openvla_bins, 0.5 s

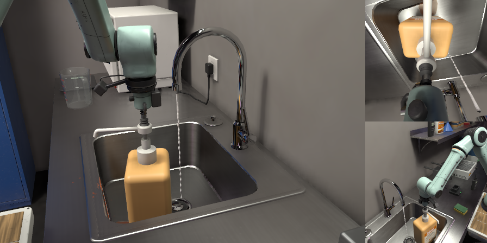R -91 15 814, 3 91 41, -31 -38 87, 40. Camera 485, -3 -92 -40

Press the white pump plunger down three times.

127 89 112 128 128 128 255
